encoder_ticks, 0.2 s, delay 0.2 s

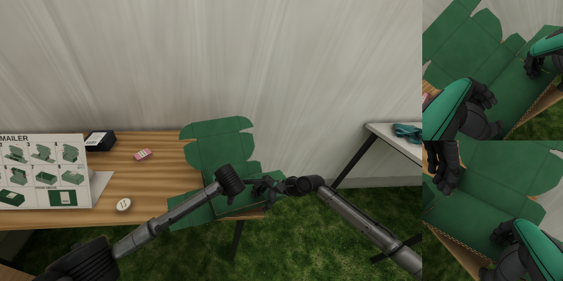R joints 13 45 -26 95 64 -52 3, 448 -209 807, -20 29 -94, 94 34 -9, 55, tips 15 12 124, 21 81 126, 4 82 126, -12 82 122, -28 84 109. L joints 36 7 -60 98 6 -91 60, 426 -78 882, -10 -3 -99, -99 3 10, 29, tips 15 -24 124, 21 -69 125, 4 -69 125, -13 -70 122, -28 -71 109. Torso joints 329. Base. Head -2 36. Camera 107 -2 1397, 78 -3 -62, -3 -100 0
2191,2565,1747,3133,2772,1455,2078,55,15,12,124,21,81,126,4,82,126,-12,82,122,-28,84,109,2457,2125,1361,3158,2119,1016,2732,29,15,-24,124,21,-69,125,4,-69,125,-13,-70,122,-28,-71,109,329,0,0,2048,2026,2457

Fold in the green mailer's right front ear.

2197,2558,1741,3113,2779,1446,2072,55,15,13,124,21,81,126,4,82,126,-16,88,123,-28,84,109,2390,2119,1376,3195,2099,1097,2844,29,15,-24,124,21,-69,125,4,-69,126,-13,-69,122,-28,-71,109,329,0,0,2048,2026,2458
